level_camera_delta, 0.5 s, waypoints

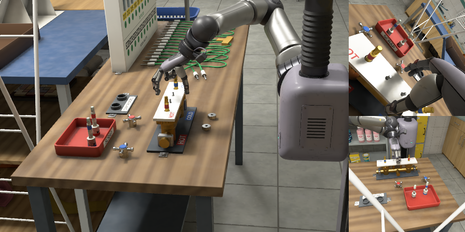R -39 571 1318, 0 100 0, -99 0 14, 69, tips 12 -2 105, 20 80 105, 5 80 105, -9 35 49. Base. Camera 1495, -3 44 90, 100 6 0

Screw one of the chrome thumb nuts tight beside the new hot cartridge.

R570495535501392500485t501510500i500489500m500489500r500498506 B500500500
